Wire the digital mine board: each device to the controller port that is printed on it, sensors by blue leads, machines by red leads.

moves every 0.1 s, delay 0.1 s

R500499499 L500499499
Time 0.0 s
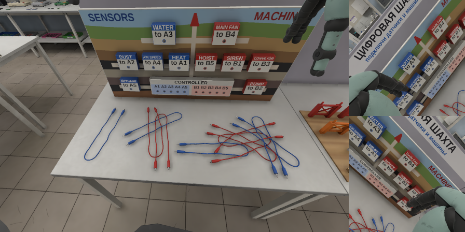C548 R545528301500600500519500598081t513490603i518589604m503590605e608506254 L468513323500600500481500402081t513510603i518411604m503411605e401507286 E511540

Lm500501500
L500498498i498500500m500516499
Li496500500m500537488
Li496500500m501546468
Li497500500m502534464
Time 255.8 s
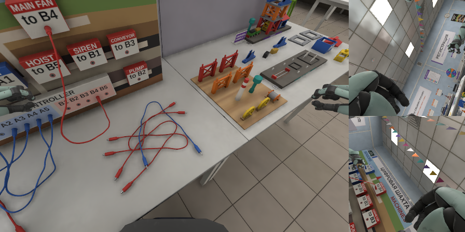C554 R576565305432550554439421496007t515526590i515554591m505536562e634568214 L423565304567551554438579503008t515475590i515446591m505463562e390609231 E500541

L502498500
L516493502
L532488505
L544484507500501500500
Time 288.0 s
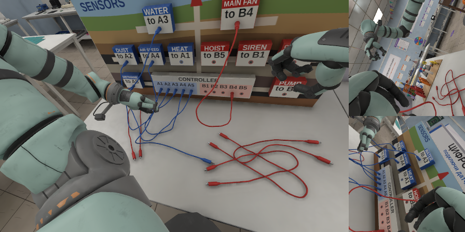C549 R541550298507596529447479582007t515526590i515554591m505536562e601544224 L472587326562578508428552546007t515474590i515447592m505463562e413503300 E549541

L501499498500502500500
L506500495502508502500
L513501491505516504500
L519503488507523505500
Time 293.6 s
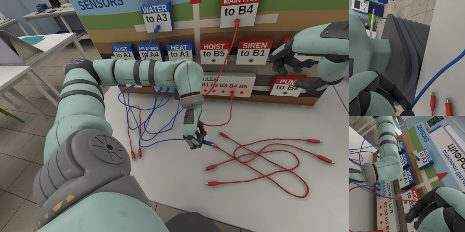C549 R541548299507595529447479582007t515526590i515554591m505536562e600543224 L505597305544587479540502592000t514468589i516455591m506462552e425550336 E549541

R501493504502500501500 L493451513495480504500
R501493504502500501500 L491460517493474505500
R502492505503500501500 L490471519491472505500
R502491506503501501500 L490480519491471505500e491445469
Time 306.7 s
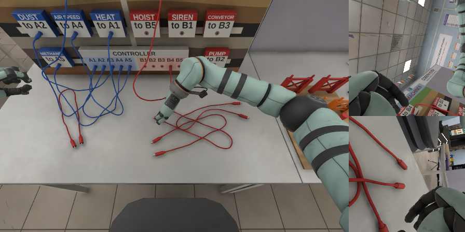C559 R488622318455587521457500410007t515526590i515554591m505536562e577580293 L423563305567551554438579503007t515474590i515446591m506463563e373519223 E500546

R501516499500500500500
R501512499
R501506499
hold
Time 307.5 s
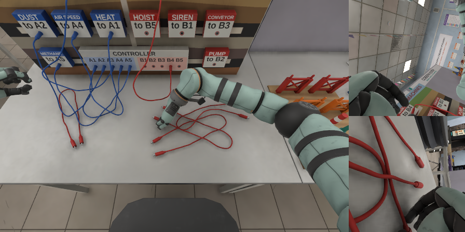C559 R488628318455587521458500409003t514529591i515551592m505536562e576582292 L423563305567551554438579503007t515474590i515446591m506463563e373519224 E500546

Rt501502500
Rt500502500i500495500
Rt500503500i500496501
Rt500503500i500500501
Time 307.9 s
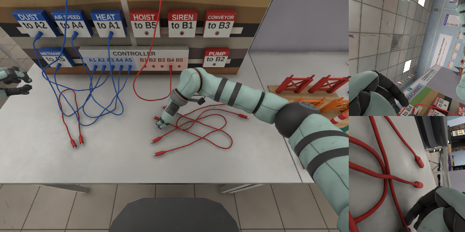C559 R488628318455587521458500409000t514530590i515548591m505536562e576582292 L423563305567551554438579503007t515474590i515446591m506463563e373519224 E500546

Rt501503498i501496498m500500499
Rt502507496i502492496m500500498
Rt502511494i502489494m500500497
Rm500500497
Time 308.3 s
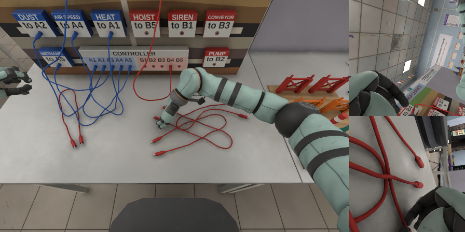C559 R488628318455587521458500409000t515532590i517546591m505536561e576582292 L423563305567551554438579503007t515474590i515446591m506463563e373519224 E500546

R502495499m500500497
R502487500m500500497
R501475499t501508495i501491495
R500464498t501505497i500494497m500500497
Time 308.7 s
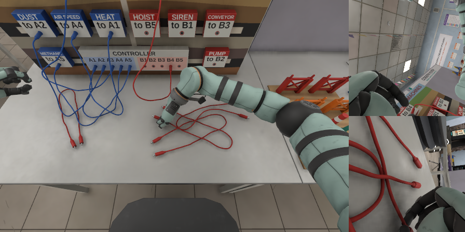C559 R488626318455587521458500409000t515533590i517546591m505536557e576581292 L423563305567551554438579503007t515474590i515446591m506463563e373519223 E500546

R500462498t501504498i500495498
R501466499m500500498
R501476499m500501498
R501488499
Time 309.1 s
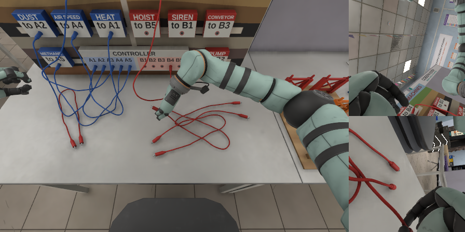C559 R488611318455587521458500409000t515532590i516546591m505536555e578574295 L423563305567551554438579503007t515474590i515446591m506463563e373519223 E500546

hold
hold
hold
R504483501499503501500
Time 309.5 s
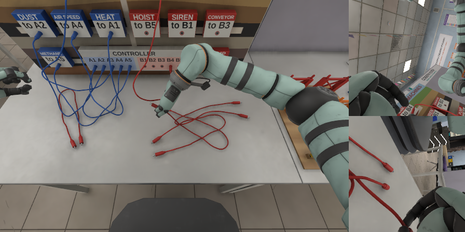C559 R488609318455587521458500409000t515532590i516546591m505537553e578572295 L423563305567551554438579503007t515474590i515446591m506463563e373519223 E500546

R508465502498506501500
R510454502497508502500
R511449503496510503500e510486501
R511447504495510503500t501506497i501494497
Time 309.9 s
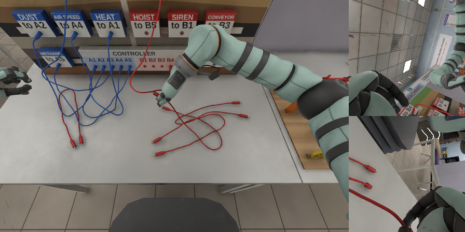C559 R491593320455586523449496414000t515532590i516546591m505537553e582568296 L423563305567551554438579503007t515474590i515446591m506463563e373519223 E500546

R511446504496510503500t501507496i501493496
R510446504496510503500t501509496i501492496
R510446503496511503500t501510495i502491495
R510446502496512504500t502511494i502490494
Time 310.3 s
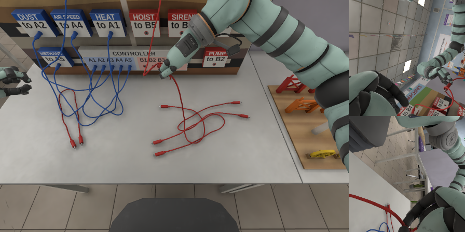C559 R495569322455586524436488424000t514532590i516545591m505537553e586559296 L423563305567551554438579503007t515474590i515446591m506463563e373519223 E500546

R510446502495513505500i502489493
R509446502496514505500t502511494
R508446502496514506500
R508446502496514506500
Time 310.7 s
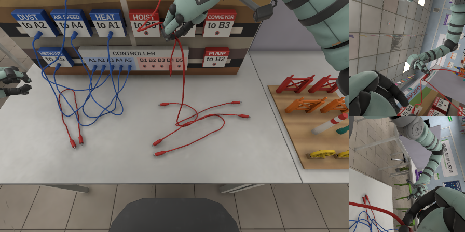C559 R499545323455585528423479440000t515532590i517545591m505537553e589549296 L423563305567551554438579503007t515474590i515446591m506463563e372519223 E500546

R508446502497514506500
R509446502497514506500e500479498
R508447501497514506500
R508447501498514507500
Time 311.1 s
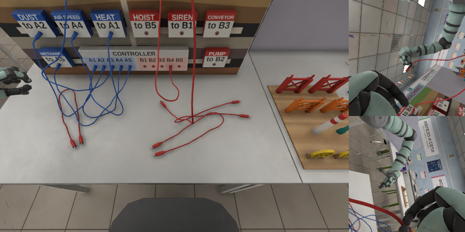C559 R503522325454582533414469460000t515532590i517545591m505537553e590539295 L423563305567551554438579503007t515474590i515446591m506463563e372519223 E500546

R509446501498514507500
R509446502499515507500
R508446502499515507500
R505446501499514507500
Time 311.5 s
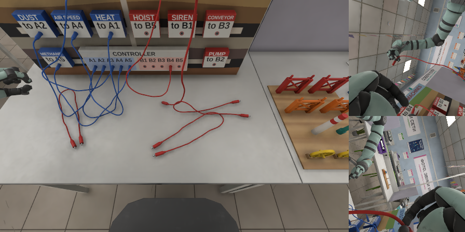C559 R506498327454579541411459480000t515532590i517545591m505537553e590527293 L423563305567551554438579503007t515474590i515446591m506463563e372519223 E500546

R499448499500514506500
R482459495500511505500
R465470491500508504500
R454483490
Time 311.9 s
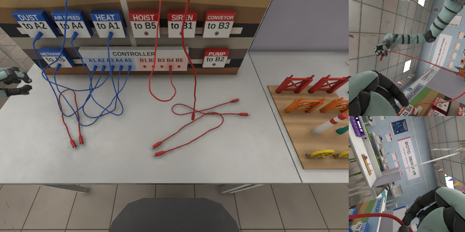C559 R501478326456576548413451497000t515532590i517545591m505537553e584512290 L423563305567551554438579503007t515474590i515446591m506463563e372519224 E500546

R448493488501501501500
R448497488
R449497487
R449498487
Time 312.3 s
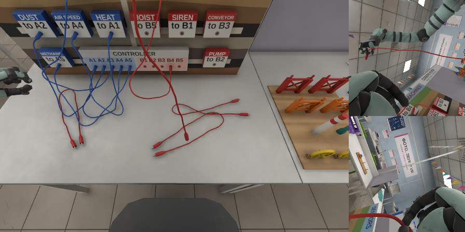C559 R478475322457576549413451499000t515532590i517545591m505537553e569505290 L423563305567551554438579503007t515474590i515446591m506463563e373519223 E500546

R450498487
R456498489
R463498490
R471498492
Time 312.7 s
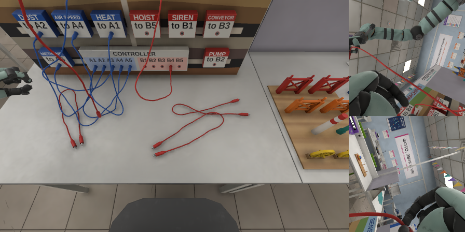C559 R455474317457576549413451499000t515532590i517545591m505537553e548500286 L424563305567551554438579503007t515474590i515446591m506463563e373519224 E500546

R479498494
R490498496t501510495i501491495
Rt501506497i500494497m500501499
Rt501505498i501495498
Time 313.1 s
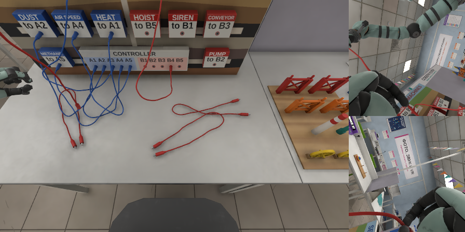C559 R448474315456575549413450499000t514532590i516545591m505537553e543499284 L424563305567551554438579503007t515474590i515446591m506463563e373519224 E500546

Ri501495497
Rt501506497
hold
hold
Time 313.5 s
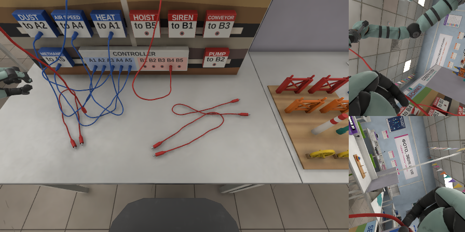C559 R448474315456575549413450499000t514532591i516545592m505538552e543499284 L424563305567551554438579503007t515474590i515446591m506463563e373519223 E500546

hold
hold
hold
hold
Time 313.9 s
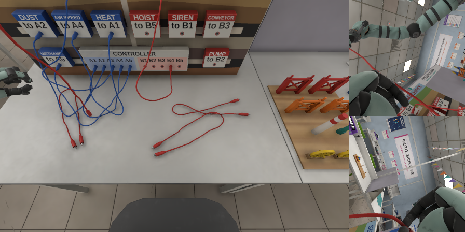C559 R448474315456575549413450499000t514532591i516545592m505538552e543499284 L424563305567551554438579503007t515474590i515446591m506463563e373519223 E500546

hold
hold
hold
hold
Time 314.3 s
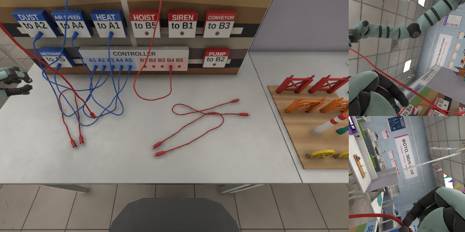C559 R448474315456575549413450499000t514532591i516545592m505538552e543499284 L424563305567551554438579503007t515474590i515446591m506463563e373519223 E500546

hold
hold
hold
hold
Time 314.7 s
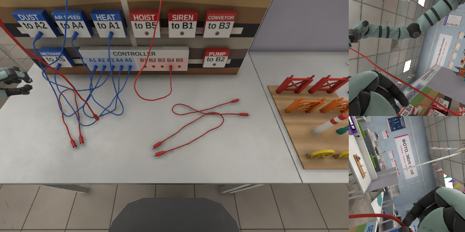C559 R448474315456575549413450499000t514532591i516545592m505538552e543499284 L424563305567551554438579503007t515474590i515446591m506463563e373519223 E500546

hold
hold
hold
hold
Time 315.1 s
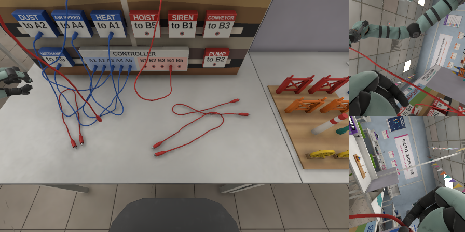C559 R448474315456575549413450499000t514532591i516545592m505538552e543499284 L424563305567551554438579503007t515474590i515446591m506463563e373519223 E500546

hold
hold
hold
hold
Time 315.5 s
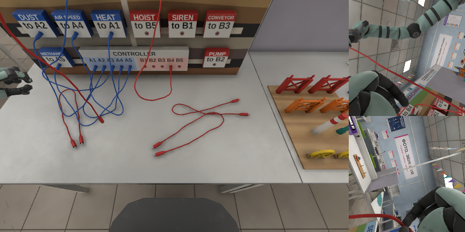C559 R448474315456575549413450499000t514532591i516545592m505538552e543499284 L424563305567551554438579503007t515474590i515446591m506463563e373519223 E500546

hold
hold
hold
hold
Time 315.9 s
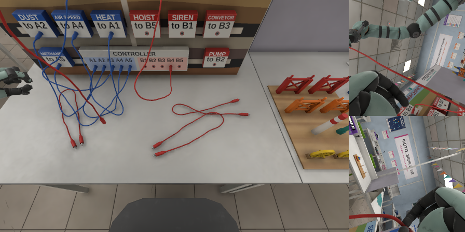C559 R448474315456575549413450499000t514532591i516545592m505538552e543499284 L424563305567551554438579503007t515474590i515446591m506463563e373519223 E500546

hold
hold
hold
hold
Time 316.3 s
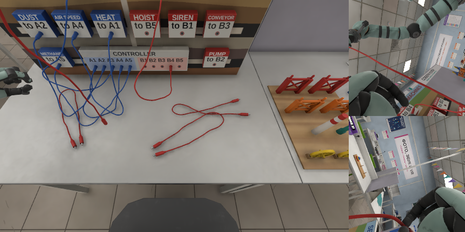C559 R448474315456575549413450499000t514532591i516545592m505538552e543499284 L424563305567551554438579503007t515474590i515446591m506463563e373519223 E500546

hold
hold
hold
hold
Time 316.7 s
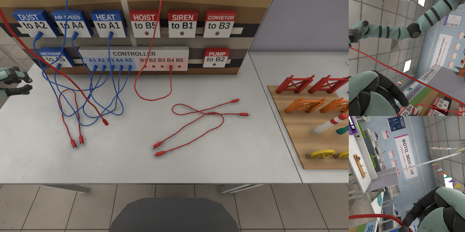C559 R448474315456575549413450499000t514532591i516545592m505538552e543499284 L424563305567551554438579503007t515474590i515446591m506463563e373519223 E500546

hold
hold
hold
hold
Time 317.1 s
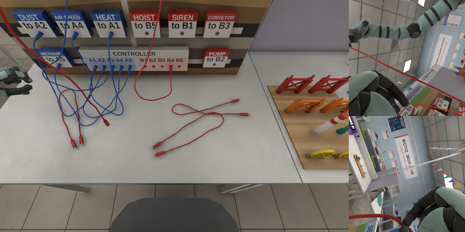C559 R448474315456575549413450499000t514532591i516545592m505538552e543499284 L424563305567551554438579503007t515474590i515446591m506463563e373519223 E500546

hold
hold
hold
hold
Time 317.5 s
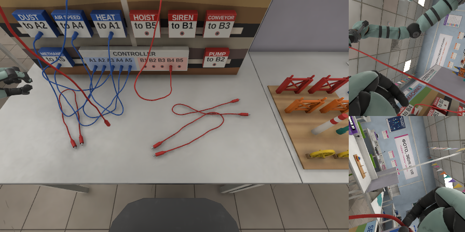C559 R448474315456575549413450499000t514532591i516545592m505538552e543499284 L424563305567551554438579503007t515474590i515446591m506463563e373519223 E500546

hold
hold
hold
hold
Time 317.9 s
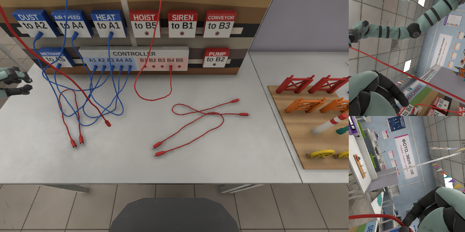C559 R448474315456575549413450499000t514532591i516545592m505538552e543499284 L424563305567551554438579503007t515474590i515446591m506463563e373519223 E500546

hold
hold
hold
hold
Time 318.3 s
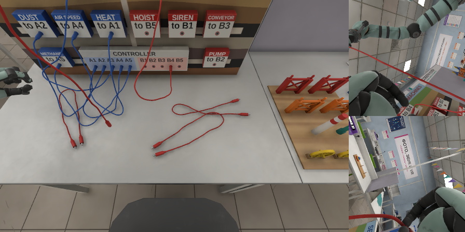C559 R448474315456575549413450499000t514532591i516545592m505538552e543499284 L424563305567551554438579503007t515474590i515446591m506463563e373519223 E500546

hold
hold
R514515499 L503497500500500501500
R527532501e534526524 L505496502499501502500
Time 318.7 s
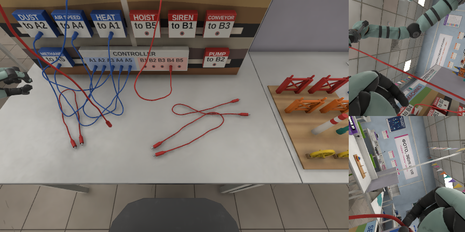C559 R451477316456575550413450499000t514532591i516545592m505538552e547501287 L424563305567551554438578503007t515474590i515446591m506463563e373519224 E500546

R535542505t501507496i501493496e540536526 L508495504499501503500
R537547506500500500500t501508496e544539522 L509495505499501504500
R537549504t502509495i502491495 L510494505498501505500
R537551504t502511494i502490494 L511493505497501506500
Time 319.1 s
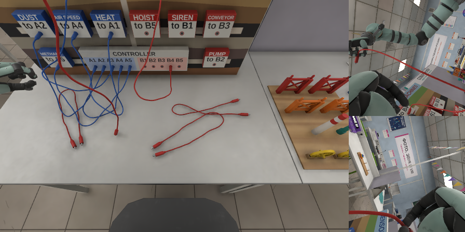C559 R465498318456574550414449499000t514532591i516545592m505538552e565517296 L427562307565556551433575502007t515474590i515446591m506463563e372519224 E500546

R537551504 L512492506497501506500
R537550505t502512493i502489493 L513492507497502506500
R537551506 L513492508497502506500
R536552506 L513492508497501506500
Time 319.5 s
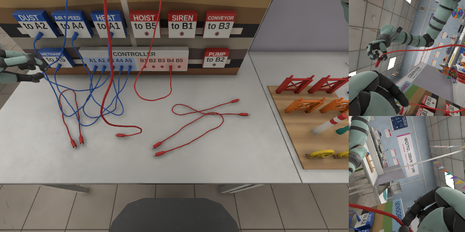C559 R479518321456574550414449499000t515532590i517545592m505538552e579531298 L431560311561564547427569501007t515474590i515446591m506463563e372520226 E500546

R532553505498500500500e536540489 L513493507497501506500
R527555505497500500500e530541487 L513492507497501506500
R521557505496501500500e519550487 L513492507497501506500
R517558505495501500500e511556486 L512492507497501506500
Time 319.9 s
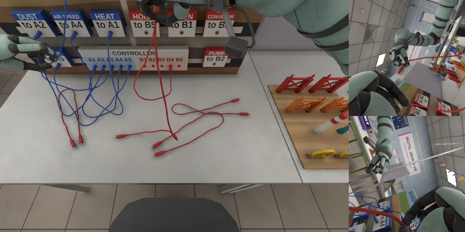C559 R493546324456576548414449501000t515532590i517545592m505538552e597556292 L437556315555572542420561499007t515474590i515446591m506463563e371524231 E500546

R515559505495501500500t501508495i501492495e509555483 L512493507496501506500
R514559505495501501500t501505497i500495497e510546479 L512493507496501505500
R514558505495501501500e511537477 L511493506497501505500
R514558506495501501500t501506497e510532477 L511494505497501505500
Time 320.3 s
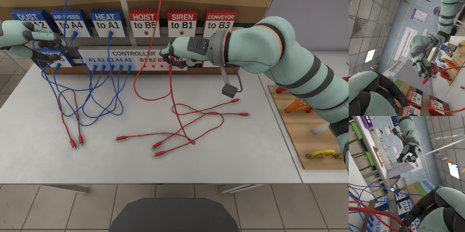C559 R498570326455578543415448506000t514531590i516545592m505538552e600573285 L441554318550578537416554497007t515474590i515446591m506463563e370528236 E500546

R513558510495500501500e506528480 L510494504497500504500
R511555517496500501500e501523485 L509494504497500504500
R508545532497501500500t501507497 L508495504498500503500
R505536546t501508496i501493496 L507496504498500503500
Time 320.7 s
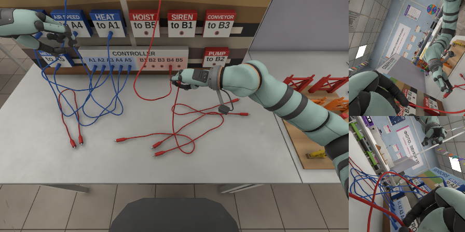C559 R504597335454581537416447510000t514531590i516545592m505538552e602587276 L446552320544584533412548495007t515474590i515446591m506463563e370531244 E500546

R502529551t502509495i502492495 L506496503498500503500
R500522551t502510495i502491495 L505496502498500502500
R500516541t502511494i502490494 L505496502499500502500
R500510529t502512493i502489493 L504496501499500502500
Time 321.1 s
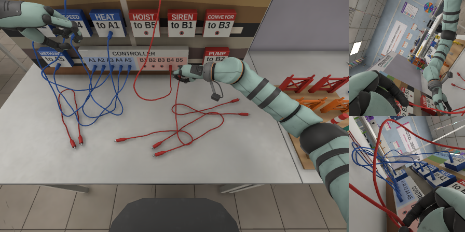C559 R504609354454581537416447510000t514532590i516545592m505538552e592589281 L448551322541586531411545494007t515474590i515446591m506463563e371532247 E500546

R501503515 L503497499
hold
R500497499t501511494i501491494
Rt501507497i500494497
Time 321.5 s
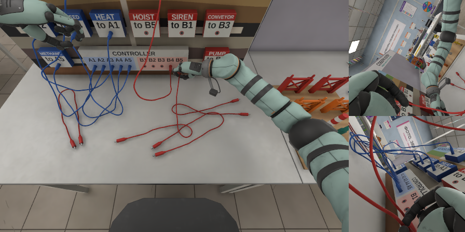C559 R504611360454581537416448511000t515532590i517544592m505538552e586589284 L448551322540587530410544493007t515474590i515446591m506463563e372532249 E500546

Rt501506497i500495497
hold
R500498499
R500497500
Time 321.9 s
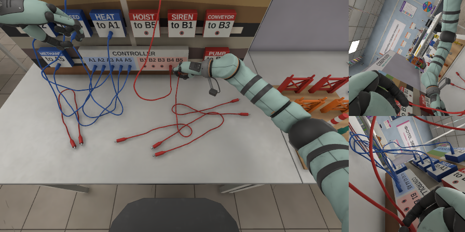C559 R504611360455581537415448511000t514532591i516545592m505538552e586589284 L448551322540587530410544493007t515474590i515446591m506463563e372532249 E500546

hold
hold
hold
R499501502
R498503505
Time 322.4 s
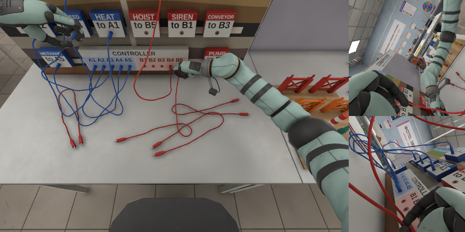C559 R504610361455581537415448511000t514532591i516545592m505538552e586589285 L448551322540587530410544493007t515474590i515446591m506463563e372532249 E500546

R499502504
R500499503
R501497503
R502497503
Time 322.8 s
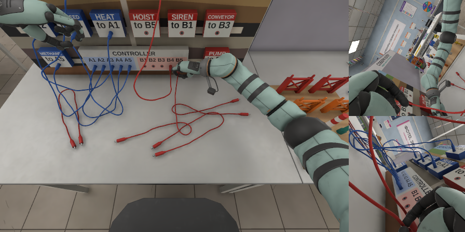C559 R503612363455581537415448511000t514532591i516545592m505538552e583589286 L448551322540587530410544493007t515474590i515446591m506463563e372532249 E500546

R504496505
R505495508
R504496509t501507496i501494496
R503498509t501508496i502492495m500500501
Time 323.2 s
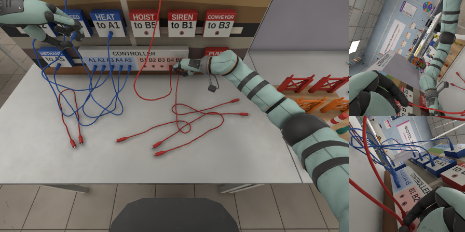C559 R504611366454581537415448510000t515532590i516545592m505538552e582588287 L448551322540587530410544493007t515474590i515446591m506463563e372532249 E500546

R502499507t501510496i502491495
Rt501511495i502490494
Rt500512494i501489494
hold
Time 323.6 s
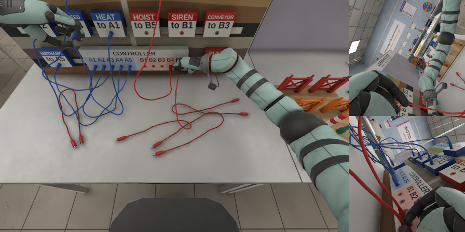C559 R504611368454581537415448510000t515532590i516545591m505538553e581587289 L448551323540587530410544493007t515474590i515446591m506463563e372533250 E500546

hold
hold
R502500506
R502501507
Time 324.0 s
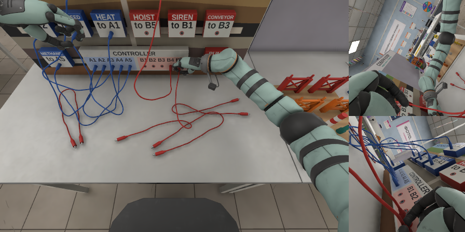C558 R504611368454581537415447510000t516532590i516545591m505538553e580587289 L448551323540587530410544493007t515474590i515446591m506463563e372533250 E500546

hold
hold
R503499502
R503498497
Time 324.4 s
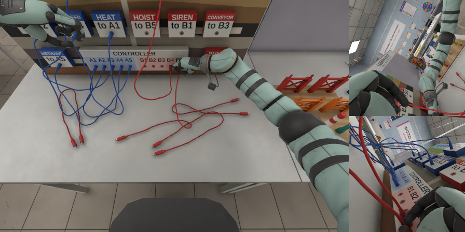C558 R504611368454581537416447510000t515532590i516545591m505538553e580587289 L448551323540587530410544493007t515474590i515446591m506463563e372533251 E500546

R502498496
hold
hold
Rt501508496i501492495
